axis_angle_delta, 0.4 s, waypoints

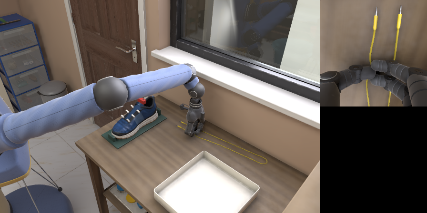R 971 -351 3, 1 -1 -100, 89 46 0, 0, tips 0 -8 159, 15 5 160, -15 4 161. Base. Camera 374 -1256 961, 33 74 -59, 91 -42 -2

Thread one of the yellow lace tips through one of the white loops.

position: 0.0 0.1 0.3; rotation: 0.91 0.42 -0.03 0.7; gripper: 0.0; thumb: 0.0 0.7 -0.5; index: 0.0 -0.5 -0.3; middle: 0.0 -0.7 -0.4
base: 0.0 0.0 0.0
